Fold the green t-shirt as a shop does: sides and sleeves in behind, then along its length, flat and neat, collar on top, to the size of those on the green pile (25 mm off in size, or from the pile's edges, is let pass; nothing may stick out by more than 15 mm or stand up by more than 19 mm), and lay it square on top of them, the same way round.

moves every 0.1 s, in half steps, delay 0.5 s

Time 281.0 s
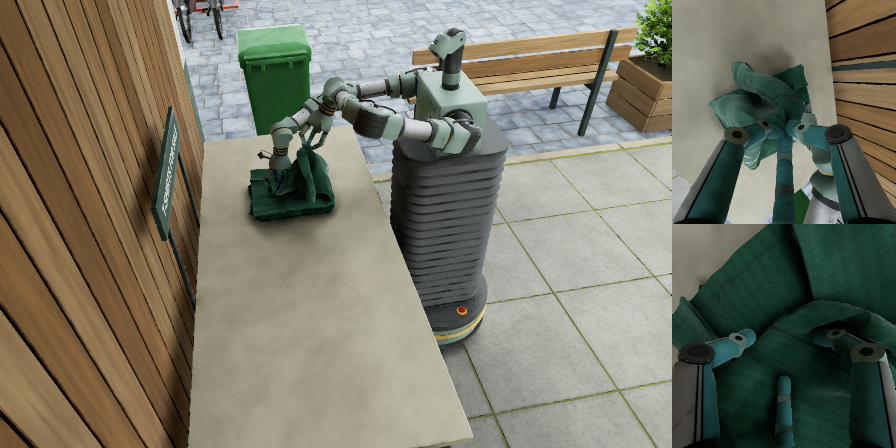C541 R429810670486598489578518560074t500456647i539523647m461522647e492736719 L464750648451587491421452463000t500510644i505496642m495498642e521692589

R502500500504500496500i500499500
R502502498505500492500
R502502498507500491500t500501500i499499500m501500500
R502502498507500491500
R502502498507500491500
R504500500507500493500m500499500
R508498499t500503500i497498500m503498500e528526409
R512496501t500509498i489494498m511493498e516516447
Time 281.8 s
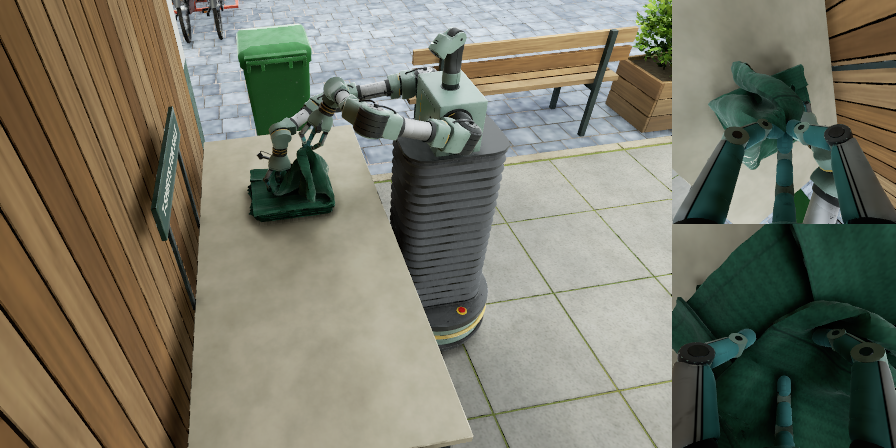C541 R428811670488599491578515561073t500456647i539522647m461522647e492737716 L464750648451587491421452463000t500510644i505496642m495498642e521692589

Rt500517496i480488494m520488494e504508480
R513498508502502500500t500501500i499499500m501499500
R513498508502500500500t500509499i489494498m510494498e511510471
Rt500516495i482490493m517490493e510510463
R512494503500500500500t500520494i478488491m522487491
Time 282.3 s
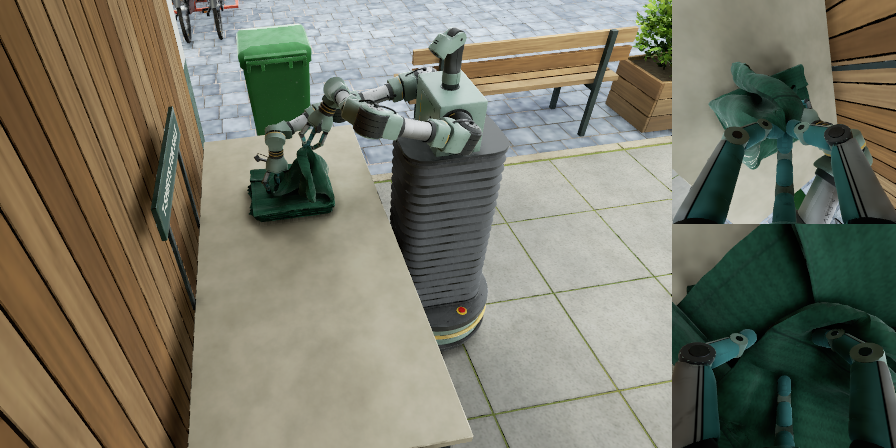C541 R427812670494600495579508561071t500457647i538522647m462522647e496740700 L464750647451587491421452463000t500510644i505496642m495498642e521692589

R512492503500500500500t500513496i486492494m515492494e500504500
Rt500503501i498499501m502499501e494500519
Rt500498504i504502505m496503505
Rt500497504i505503505m495503505
R511494505500500500500i504502504m496503504
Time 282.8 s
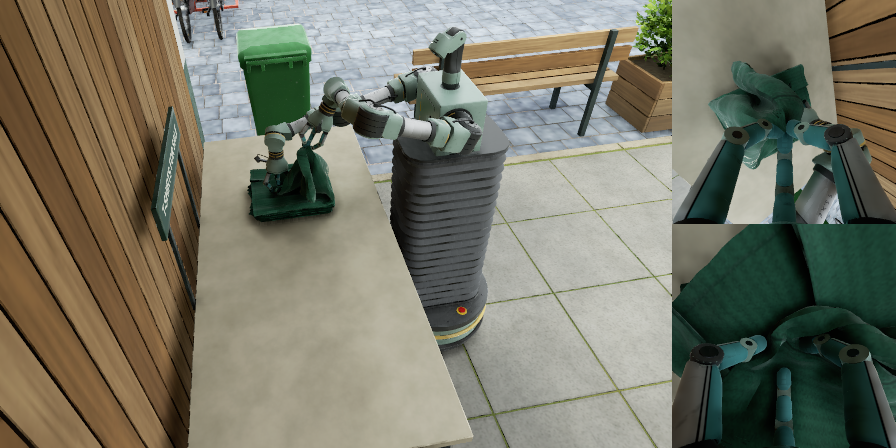C541 R428813670495600497579506561033t500473644i520511643m479512643e498741695 L464750648451587491421452463000t500510644i505496642m495498642e521692589

Rt500501500i502501502m498501502
Rt500499500i503502502m497502502
Rt500492501i508505502m492505502
Rt500488502i512507502m488506502
Rt500490502m490506502
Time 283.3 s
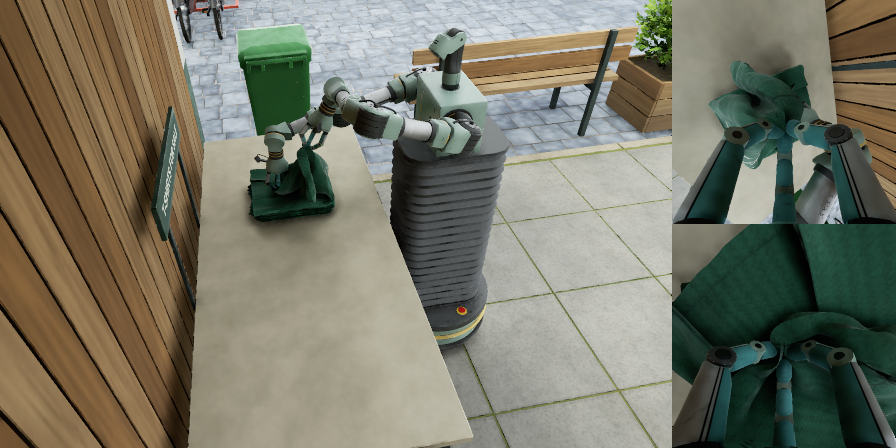C541 R428812670496600497579506561014t500483644i512507642m488507642e497741695 L464750647451587491421452463000t500510644i505496642m495498642e521692589

hold
hold
hold
Rt500502500i499499500m501499500
Rt500505499i495497499m505497499
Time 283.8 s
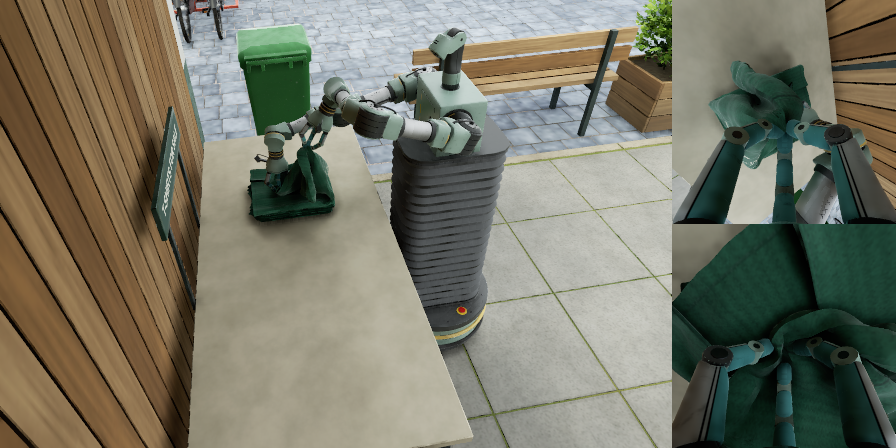C541 R428812670496600497579505561031t500476646i520512646m480511645e497741696 L464750647451587491421452463000t500510644i505496642m495498642e521692589

Rt500502500i499499500m501499500e497500508
Rt500505498i494497498m506496498
Rt500499501i501500501m499501501
hold
Rt500498501
Rt500499500
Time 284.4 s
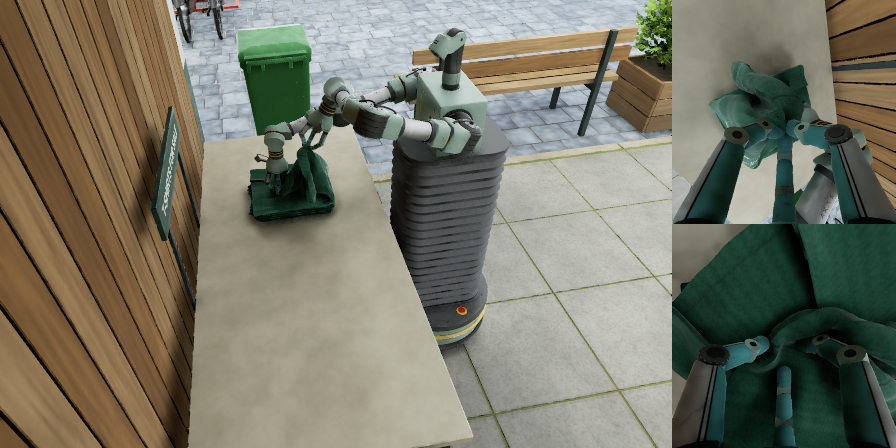C541 R428812670496600497579505561037t500474646i523513646m477513646e497741696 L464750647451587491421452463000t500510644i505496642m495498642e521692589

Rt500501500i499500500m500499500
Rt500506498i494497498m506496498
Rt500511496i488493495m512493495
Rt500514495i484491493m516491493
Rt500512496i486492493m515492493
R511496505t500511495i486492492m514492492
Rt500510496i489493494m512493494e505508489
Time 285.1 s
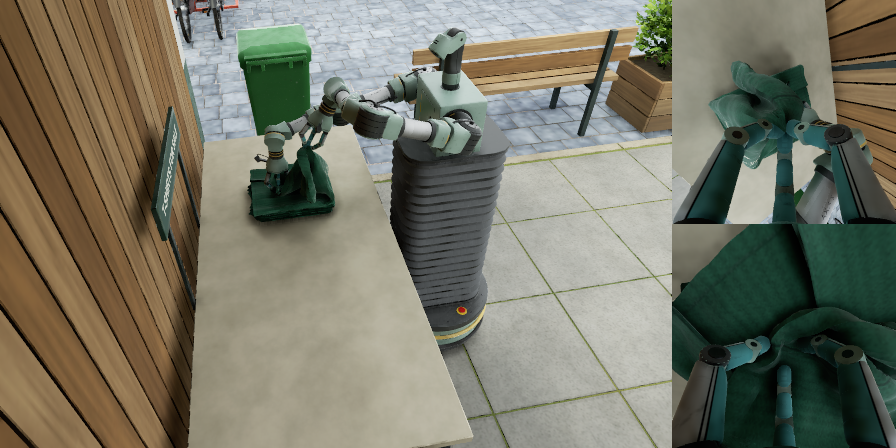C541 R428812670496600497579505561036t500474647i522513646m478513647e497741697 L464750647451587491421452463000t500510644i505496642m495498642e521692589

Rm510494495
Rt500508497i491495496
Rt500507497i492496496m508496496e497500506
Rt500504499i495497499m505498498
Rt500510496i489494494m511494494
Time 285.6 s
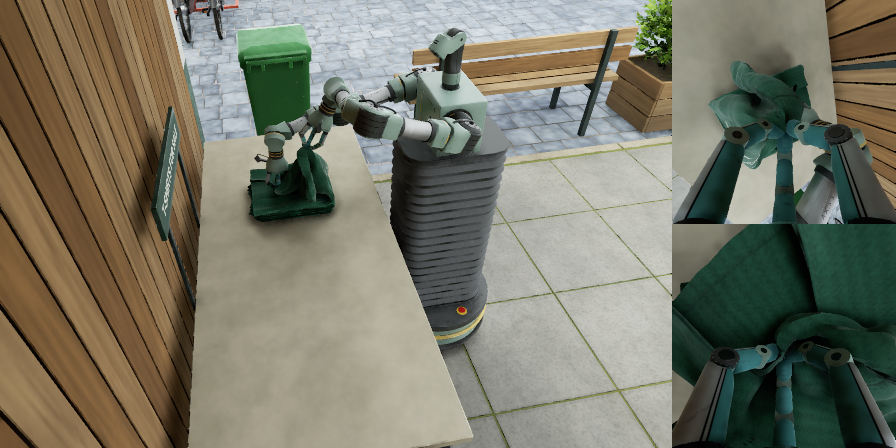C541 R428812670496600497579505561004t500488642i508505640m492504641e497741697 L464750647451587491421452463000t500510644i505496642m495498642e521692589

Rt500512494i487492492m513492492
R511496505t500511494i488493492m512493492
Rt500509496i490494495m510494494
Rt500507497i492495496m508495496
Rt500506498i494496497m506496497
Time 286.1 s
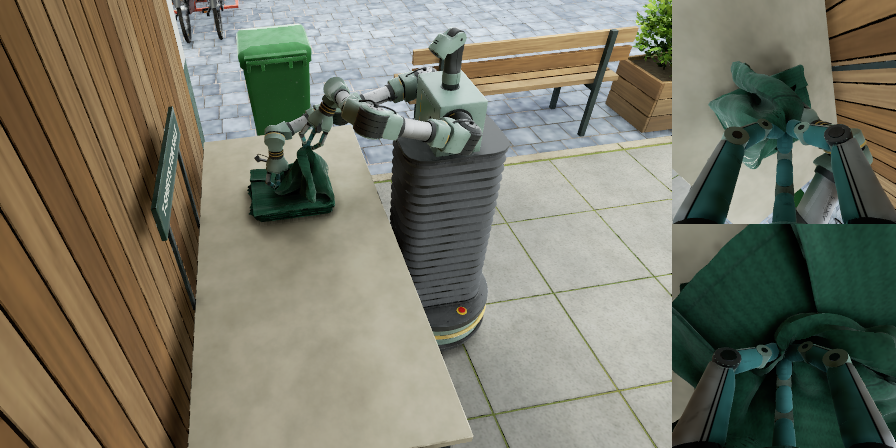C541 R428812670496600497579505561004t500488644i508505642m492504642e496740698 L464750647451587491421452463000t500510644i505496642m495498642e521692589

R511494505t500513493i486492491m514492491
Rt500517491i482489487m519489487
Rt500521487i477486482m523486481
Rt500522486i476486480m524486480
R512496503t500522486m525486479
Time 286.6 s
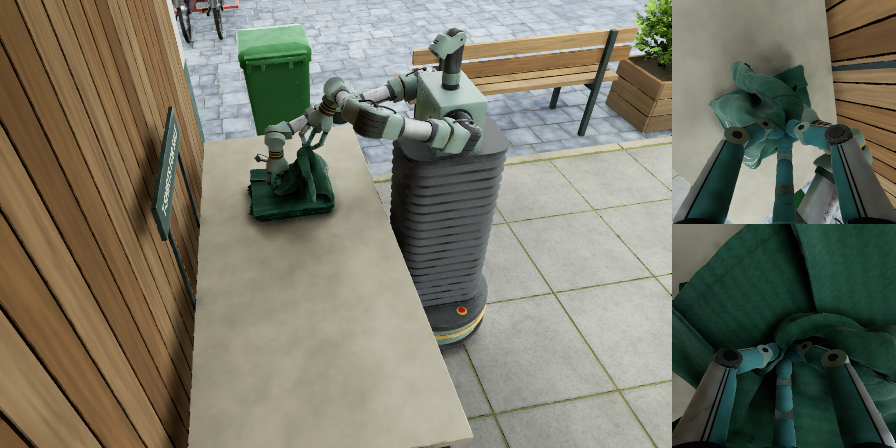C541 R428812670496600497579505561004t500488644i508505643m492504643e496740699 L464750647451587491421452463000t500510644i505496642m495498642e521692589

Ri476485480
Rt500522486m525485479
hold
hold
hold
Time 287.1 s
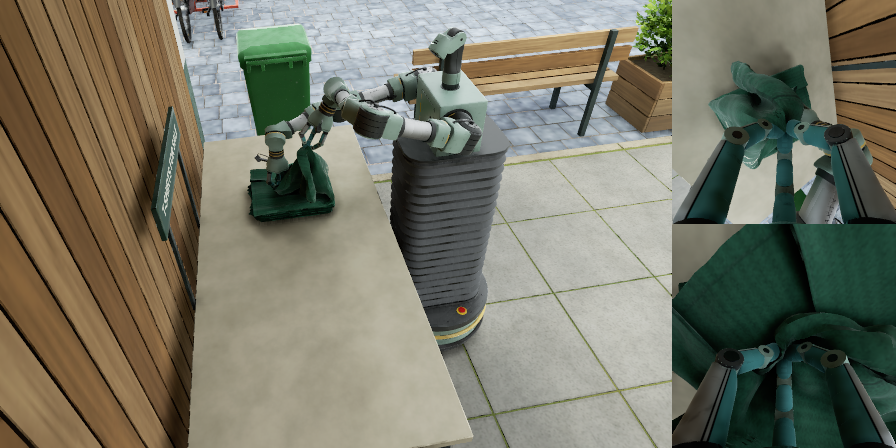C541 R429812671496600497579505561003t500489644i507505643m493504643e495739701 L464750648451587491421452463000t500510644i505496642m495498642e521692589

R512496503
hold
hold
hold
hold
hold
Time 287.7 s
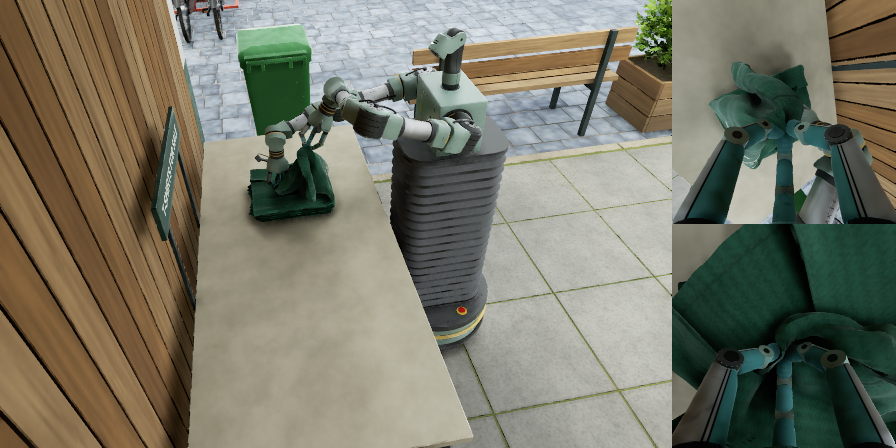C541 R429812671496600497579505561003t500489644i507505643m493504643e495739702 L464750647451587491421452463000t500510644i505496642m495498642e521692589

hold
R509488509500502502500
R513480513500502504500 L502496500
R514472518497504506500 L502494500498502500500
R518470520495504508500
R518466520495506509500 L504492500
R518464522495506509500 L504494498498502500500
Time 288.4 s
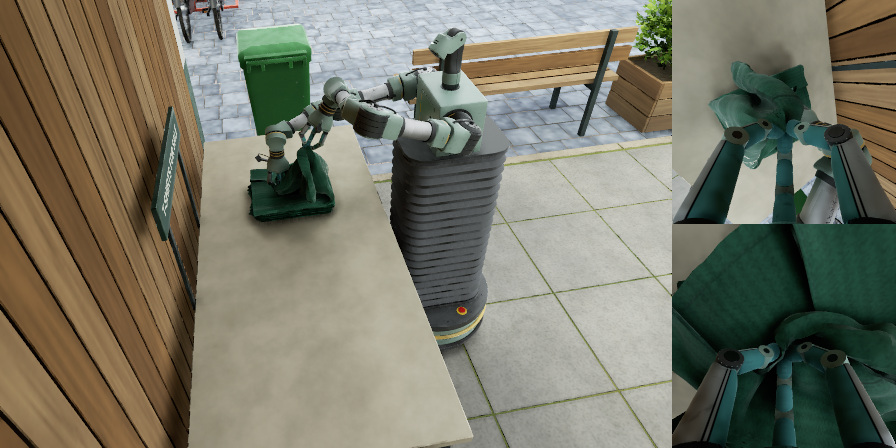C541 R429812671496600497579505561003t500489644i507505643m493504643e495738703 L464750647451587491421452463000t500510644i505496642m495498642e521692589

R518462522495506509500 L504494496498504500500
R515462524495506509500 L502494496
R517460524495506509500 L502492496498504500500
R517458526495506511500
R517456528495508511500 L502492498498504500500
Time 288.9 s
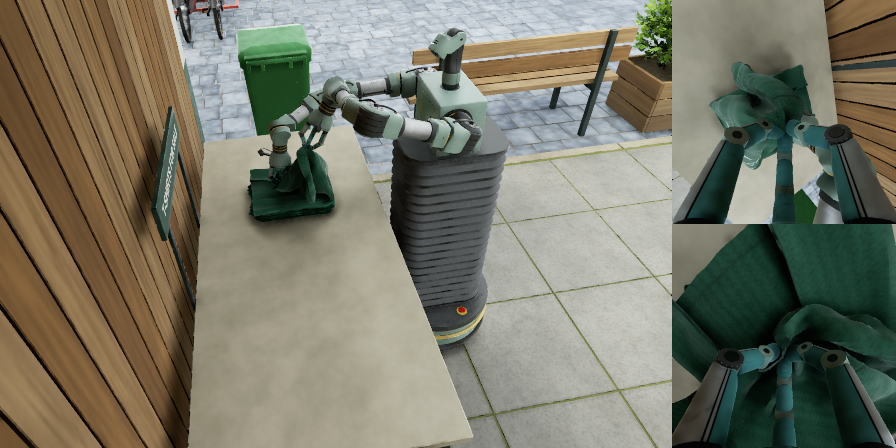C541 R431807674491599495580510559003t500489644i507505643m493504643e492732717 L464749647451587491420452464000t500510644i505496642m495498642e521692589

R517456532495508509500 L504492498
R518454532497508510500 L504492498498504500500
R518454534497508510500 L502492496498504500500
R518452534497510510500 L502492496498504500500
R520454538497510508500 L502490496498504500500
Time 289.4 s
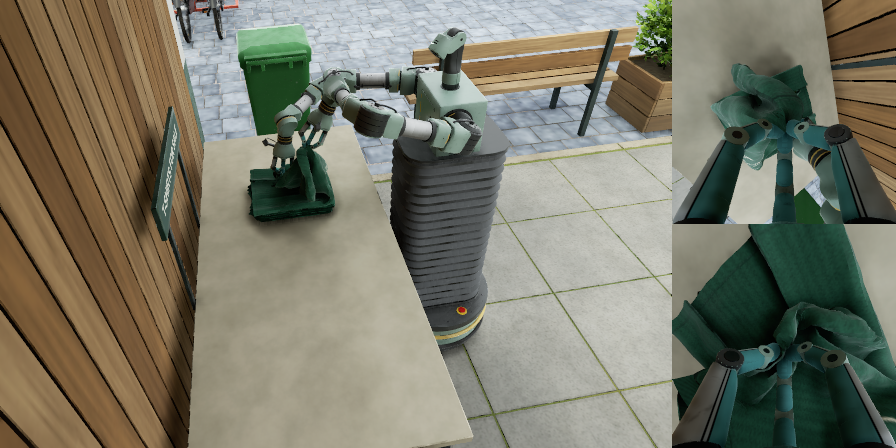C541 R433800679484598492582518555003t500489644i507505643m493504643e491725731 L464748647451587491419451466000t500510644i505496642m495498642e522691588

R520452538497510508500e515464546 L502490496498504502500
R522452541499510508500e517466546 L502490496498504502500
R522452541499512510500e517466544 L502490496498504500500
R522450541499512510500 L504490496498504500500
R521450543497512510500 L502490496498504500500
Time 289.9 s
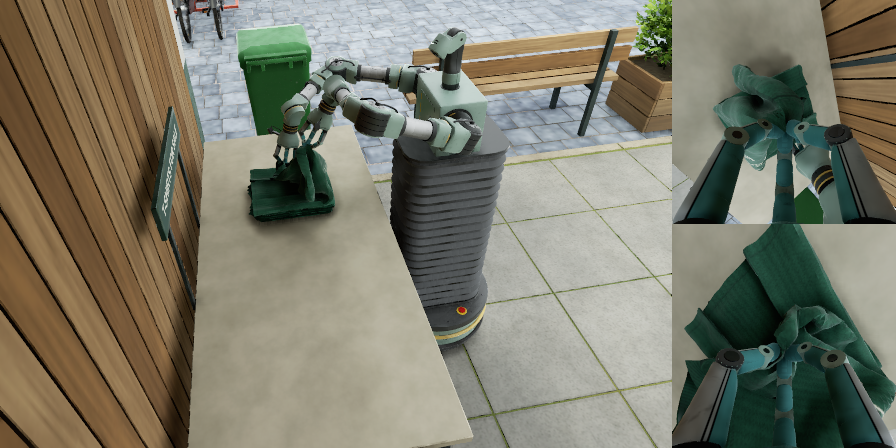C541 R436792685476597491583525549002t500489644i507505643m493504643e493718743 L464747647452587491418451469000t500510644i505496642m495498642e522690588

R519450542497510510500 L504492496498504500500
R519450542497510510500 L502492496498506500500
R520450540499510510500 L502492496
R520448540499512510500 L502490496498506500500
R520448538499512510500 L504490496498504500500
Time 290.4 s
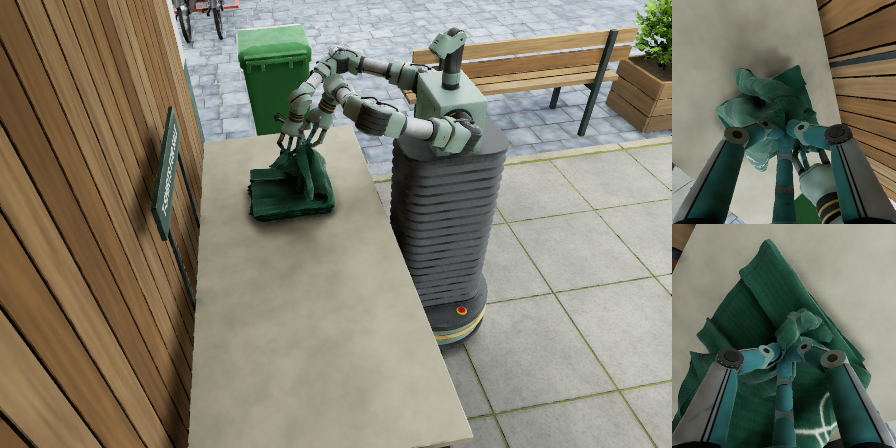C541 R439783693470595492585531543002t500489644i507505643m493504643e497711753 L464746646451587491418451472000t500510644i505496642m495498642e523689588

R520448536497510508500 L505490494496504500500
R520448536495510508500 L505492494496504500500
R518448534495510506500 L502492496
R517446532495510506500 L502492496498504500500
R517448530495508506500 L502490496498504500500
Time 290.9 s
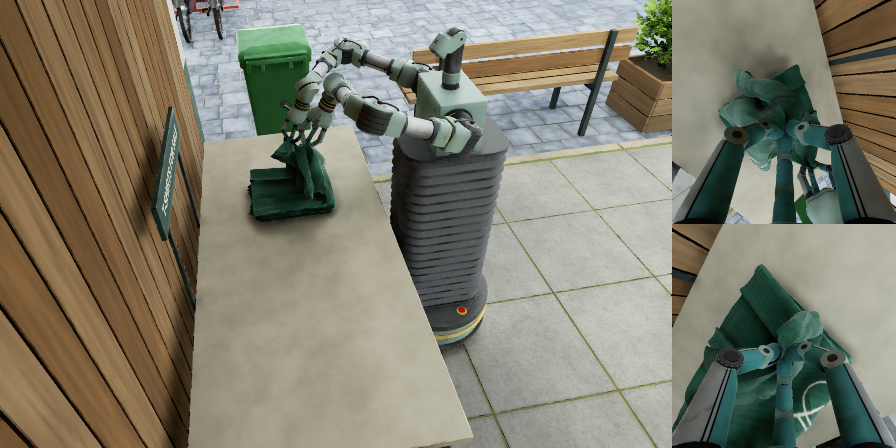C541 R442773702463593493586537536002t500489644i507505643m493504643e502706763 L464745646451587492417451475000t500510644i505496642m495498642e523689587

R517448528495508506500 L502490496498504500500
R517450528495508506500 L503490494498504500500
R515450528496508504500 L504492496498504500500
R515452526496508504500 L504492496498504502500
R513452524496506504500 L504494496498504502500
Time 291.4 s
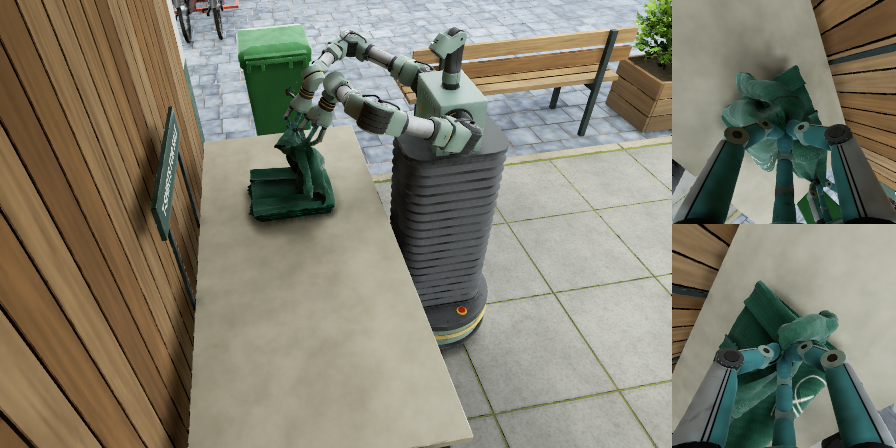C541 R445763709458590493586542529002t500489645i507505643m494504643e508702771 L464744645451587491416451478000t500510644i505496642m495498642e524688587

R514454522498506504500 L502494496498504500500
R512456519498506504500 L502492496
R512458519498506504500 L502492496498504500500
R512462519496506504500
R512462517496506504500 L504494496
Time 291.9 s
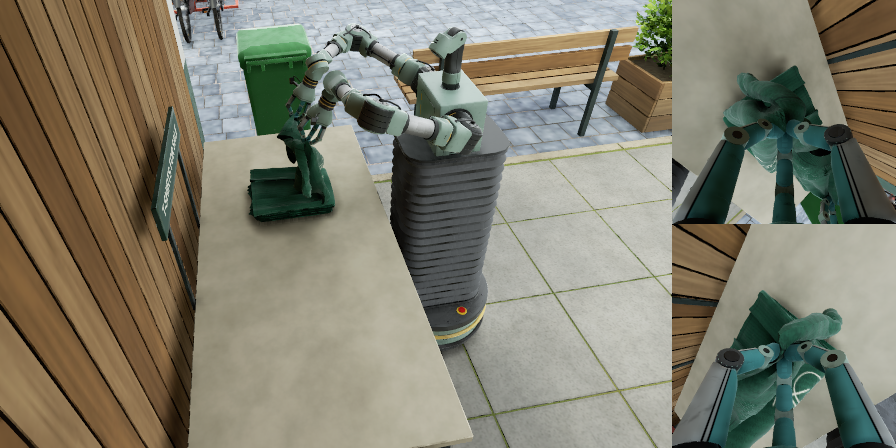C541 R448754715455589492586546523002t500489645i507504643m494504643e513698777 L464742645451587491415450481000t500510644i505496642m495498642e524687587

R510466515 L504494496500502500500
R511466513498506504500 L502494496500502500500
R509470511 L502494496
R507478507
hold
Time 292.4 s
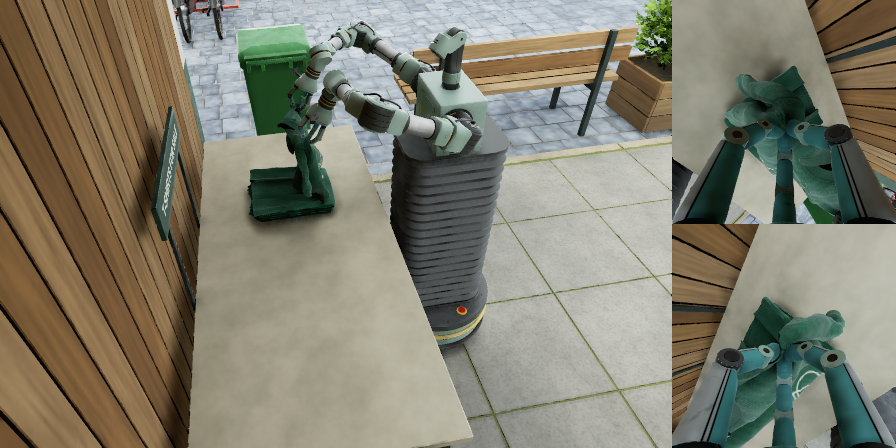C541 R449746719452588492586548518002t500489645i507504643m494504643e517696781 L464742644451587491415450484000t500510644i505496642m495498642e525686587

hold
hold
hold
hold
hold
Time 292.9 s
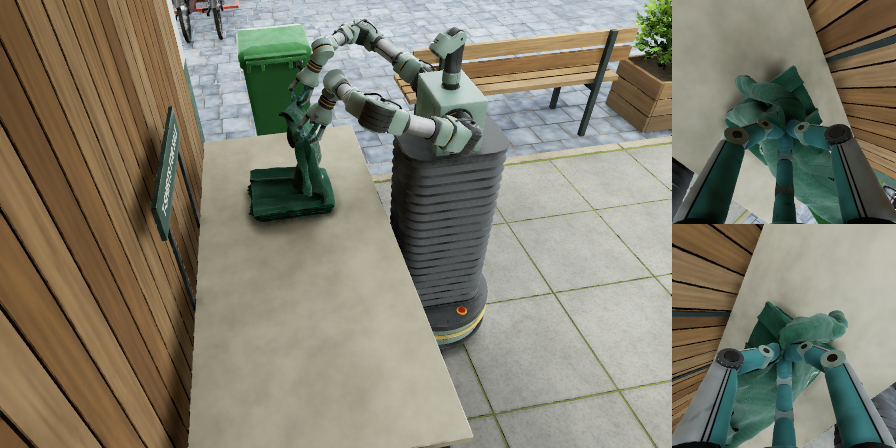C541 R451741721451587492585550515002t500489645i507504643m494504643e520695784 L464741644451587492415450485000t500510644i505496642m495498642e525686586

R502496496 L502498496
hold
hold
L502498496
hold
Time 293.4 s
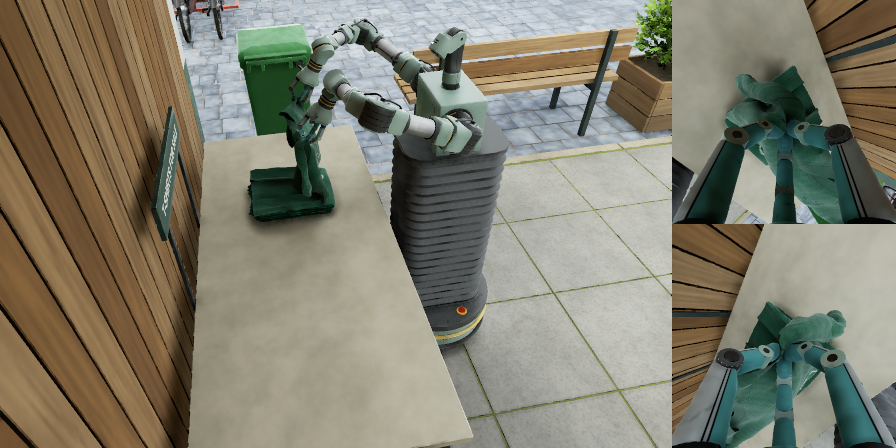C541 R451741722451587492585550515002t500489645i507504643m494504643e520694784 L464741644451587492415450485000t500510644i505496642m495498642e525686586

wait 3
R502496498
R498490498 L498490496498500502500
R494482497500500502500 L494484495
R489474495500500504500 L489476495498502504500
R487470494499500506500 L487470494500502504500
R485466494499500506500e496484485 L483466494499500506500
R483464494499500506500 L483464494499500506500
R481460494499500506500 L481462494499500506500
